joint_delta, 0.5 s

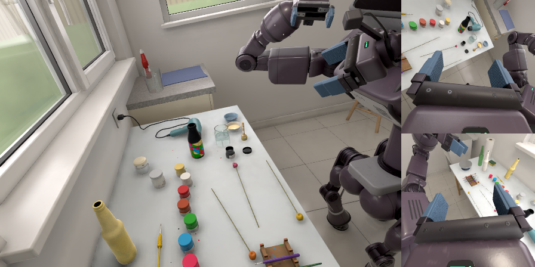R joints 126 55 -2 141 -90 89 42, 467 -69 510, 44 85 -28, 90 -40 18, 94. L joints 73 95 21 130 -72 65 45, 585 221 448, 58 -67 -46, -56 -74 38, 94. Torso joints 55. Camera 895 695 648, -1 -85 -52, -98 12 -17

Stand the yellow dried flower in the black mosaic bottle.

R501500500500501500501500 L536500376507756305673500
